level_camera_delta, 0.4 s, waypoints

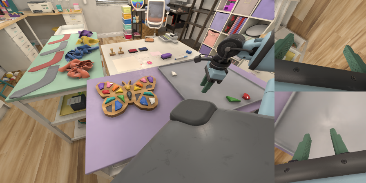R 341 361 382, -1 100 0, 30 0 96, 43. L -433 146 -108, 0 100 0, -73 0 -68, 110. Base. Head -43 46. Camera 431, 0 72 70, 100 0 0

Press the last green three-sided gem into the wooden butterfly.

R651514464499535501500 L500500500500500500500 B500500500 E500500
